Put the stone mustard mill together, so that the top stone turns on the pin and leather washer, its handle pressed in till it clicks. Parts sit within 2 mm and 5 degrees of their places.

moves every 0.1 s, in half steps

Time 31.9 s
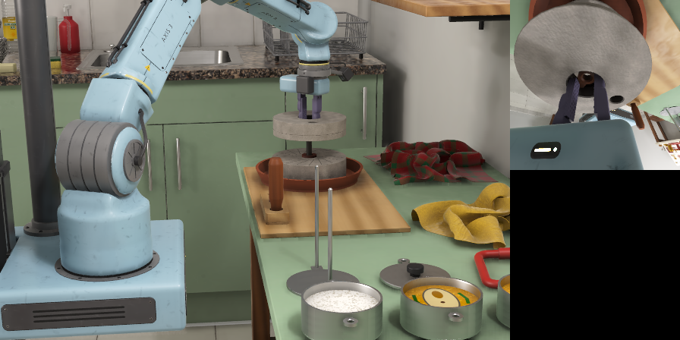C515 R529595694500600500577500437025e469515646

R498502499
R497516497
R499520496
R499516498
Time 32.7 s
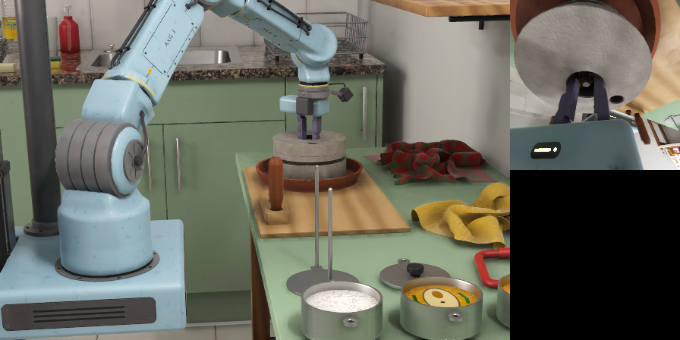C515 R529606694500600500577499437025e470520649

R499504498
hold
hold
hold
R500500500500500500495
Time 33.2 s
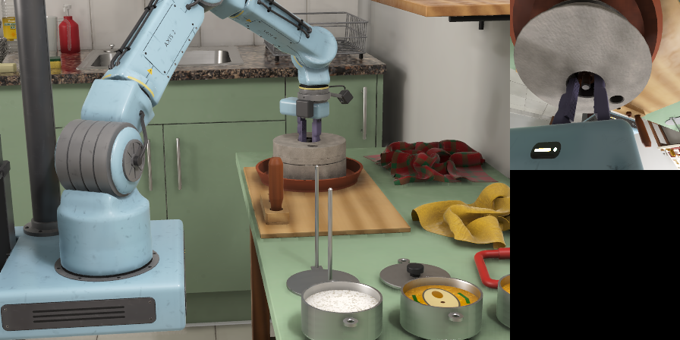C515 R529607694500600500578500437025e470520649

hold
hold
R500500500500500500503
hold
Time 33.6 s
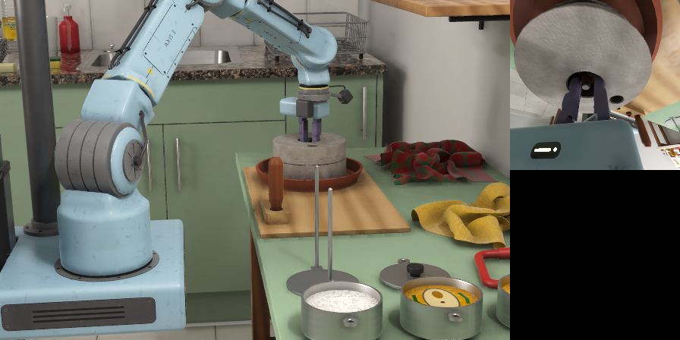C515 R529607694500600500578500437023e470520649

hold
hold
hold
R498478501
R494456495500498500523
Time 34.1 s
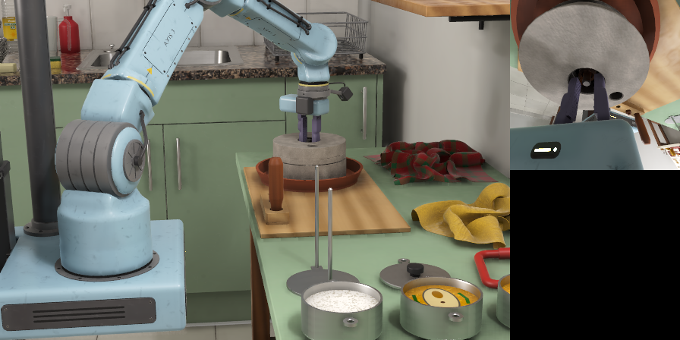C515 R529604694501600500578500437023e470519649

R488448468500488500500
R482456439501476502500
R477466417501470502500
R475476409500468500500
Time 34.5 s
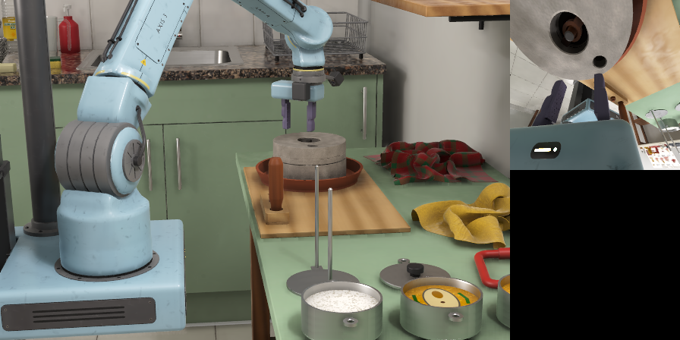C515 R525595680500600501588500452045e467507639

R475482407498466501500
R473484404498466501500
R473488404500468500500
R471490404500468500500
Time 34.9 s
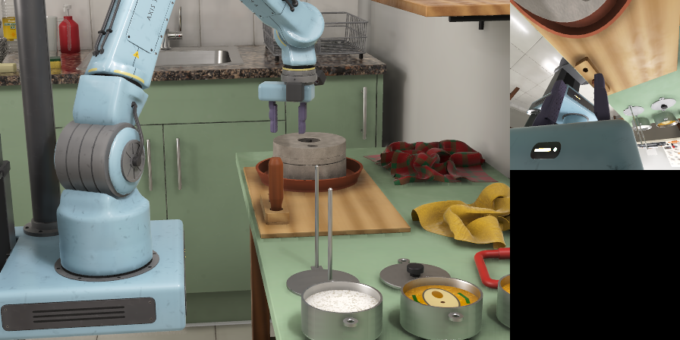C515 R519592659500600501597500476045e463495624

R473494402498468501500
R473498404498468501500
R474500406500470500500
R476500411500474500500
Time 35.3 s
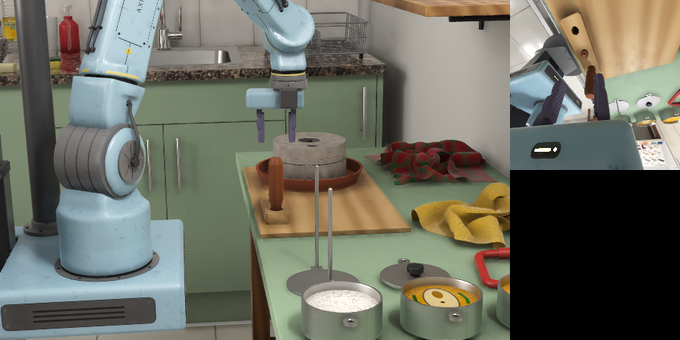C515 R513591638500600501600500499045e459487608

R481502430498480501500
R485502450498484501500
R493502475
hold
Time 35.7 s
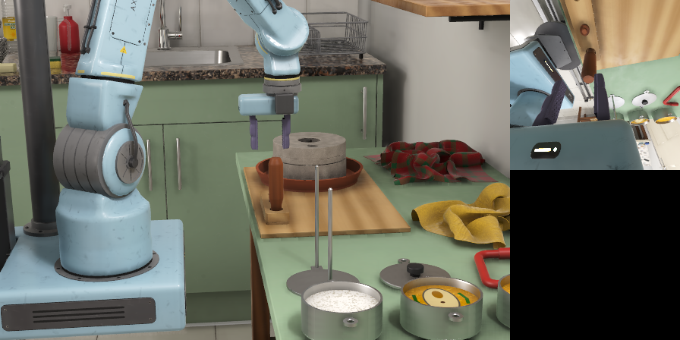C515 R511591629500600500600500509045e457485601

hold
hold
R504520486
R510546476
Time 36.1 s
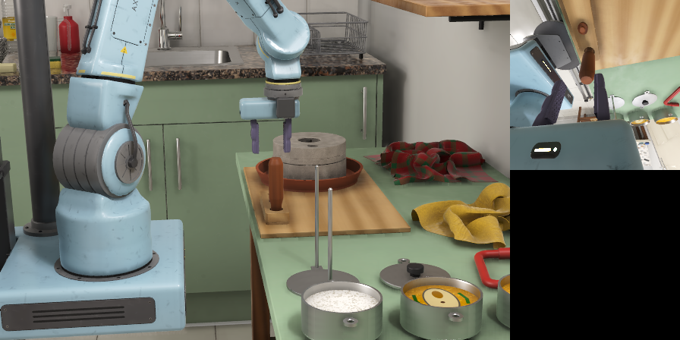C515 R511594627500600500600500508045e458485602

R507568481
R500576494
R496564499
R496546499
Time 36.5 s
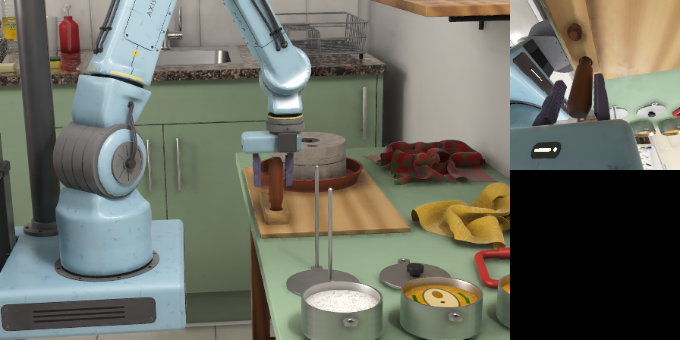C515 R511609626500600500600500508045e467490609

R496524499
hold
hold
R500498500500500500460
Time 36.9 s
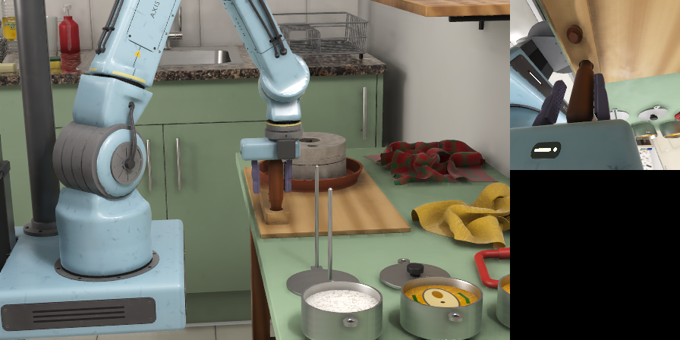C515 R511611626500600500600500508045e469491611

R500500500500500500460
R500500500500500500460
R500500500500500500465
hold
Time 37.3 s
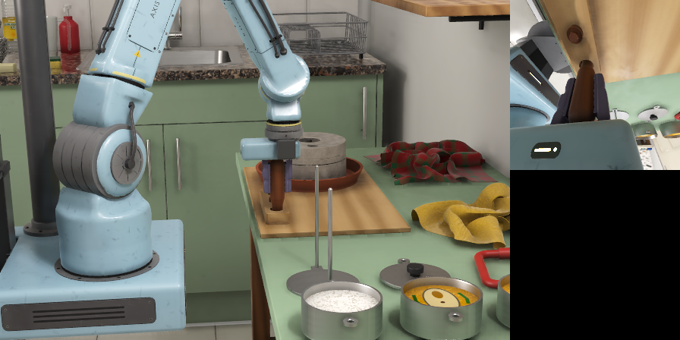C515 R511611626500600500600500508026e469491611

hold
hold
hold
R500476500
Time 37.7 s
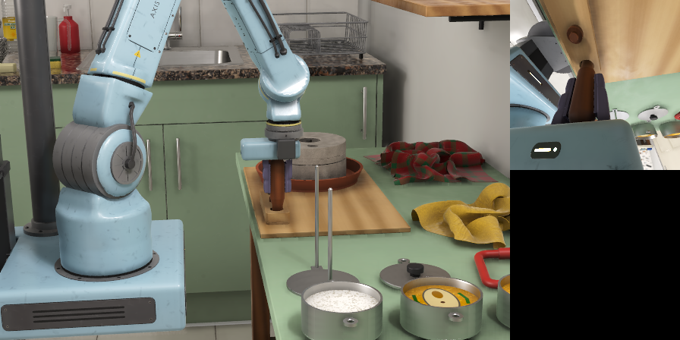C515 R511611626500600500600500508025e469491611

R501452502
R504432513
R512426532
R518434555
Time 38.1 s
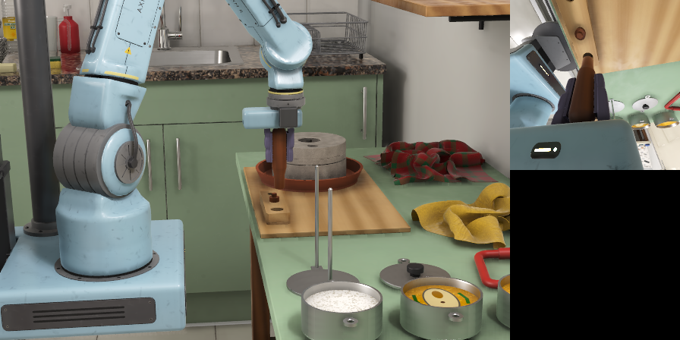C515 R513596631500600500600500508025e461487605

R526452574
R532462586
R532466586
R532470586
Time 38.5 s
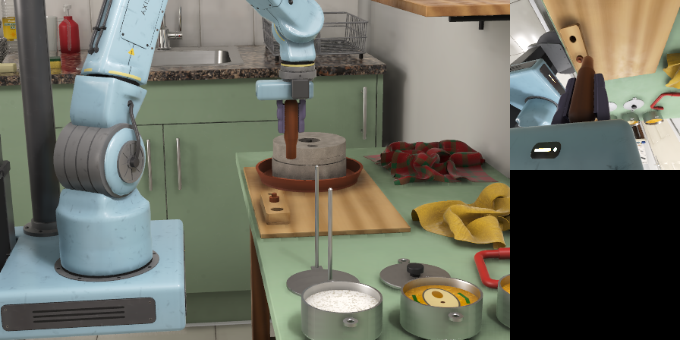C515 R519587649500600499600500508025e462489612

R533474590
R534482592
R534490592
R533496590
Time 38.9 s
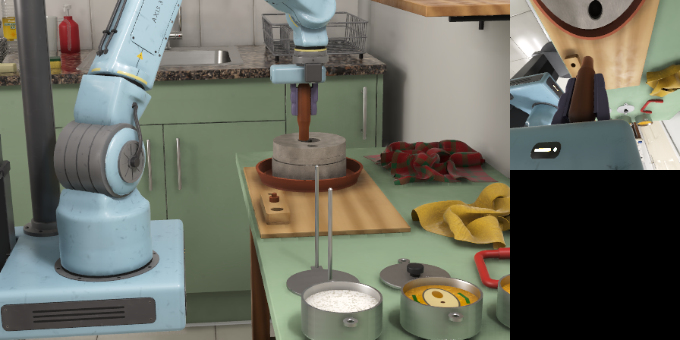C515 R527584669500600499600500508025e467496623

R530500587
R522502567
R516502547
R509500524
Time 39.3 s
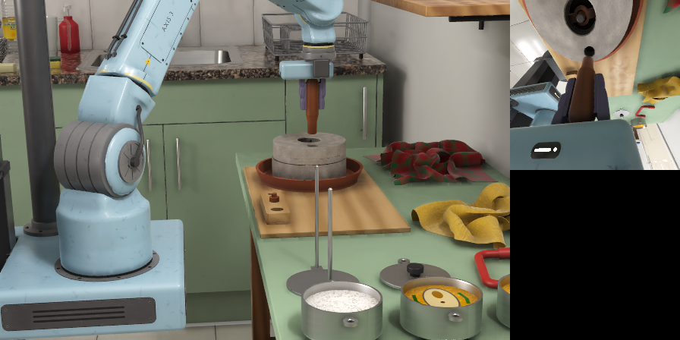C515 R531584683500600500600500508025e471504633

R504500507
hold
hold
R500518500
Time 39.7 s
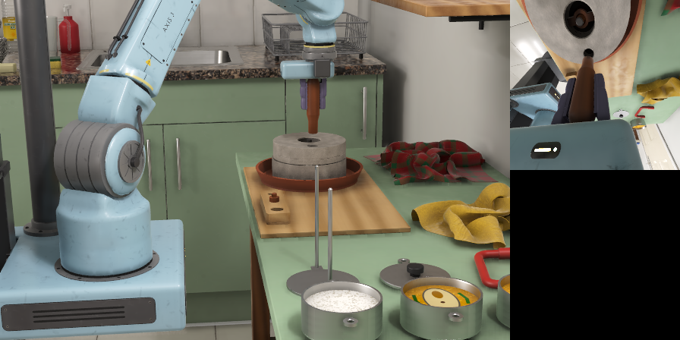C515 R531584683500600500600500508025e472505633

R499532498
R499532498
R499526498
R500524500
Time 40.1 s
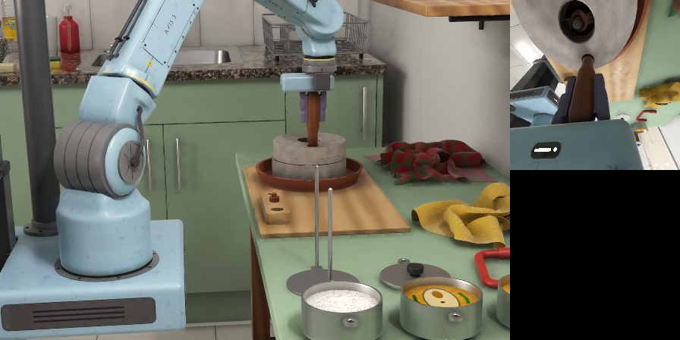C515 R531591682500600500600500508025e473507635

R500524500
R500526500
R500530500
R500532500
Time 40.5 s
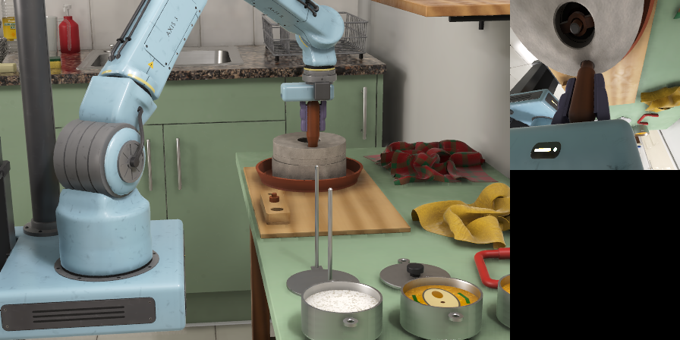C515 R531596682500600500600500508025e474508636

R500532500
R500528500
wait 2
R500510500
R500498500
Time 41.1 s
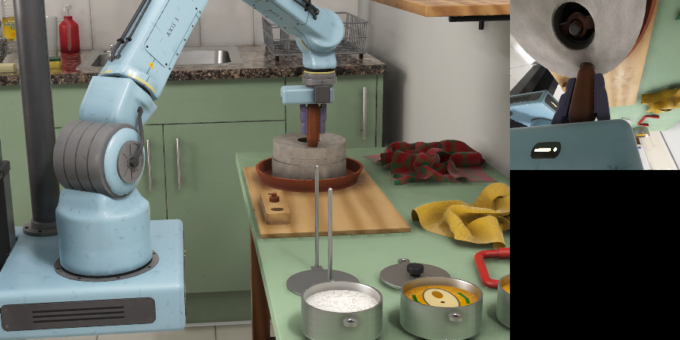C515 R531597682500600501600500508025e474509636

R500496500
hold
R502496499
hold
R502496499500500500520
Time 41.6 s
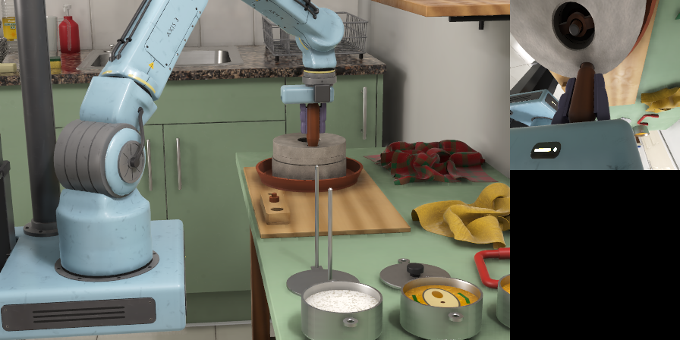C515 R531597683500600500600500509025e474509637

hold
hold
hold
hold
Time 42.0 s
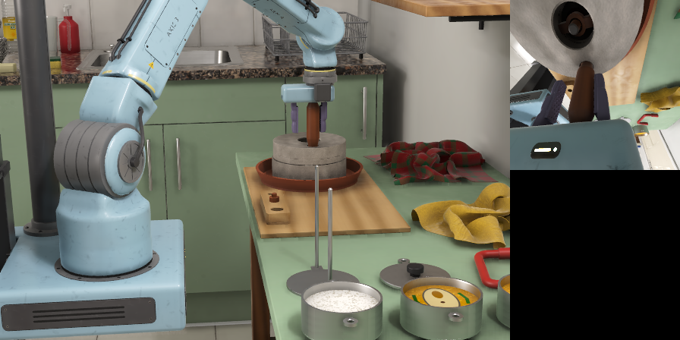C515 R531596682500600500600500508046e474509636

hold
R502486506
R503466512
R501446518
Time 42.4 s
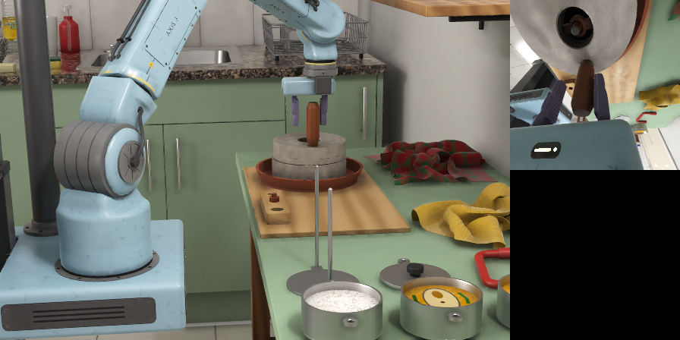C515 R532591684500600500600500508046e474508636

R499430525
R485422527
R470426526
R454438522
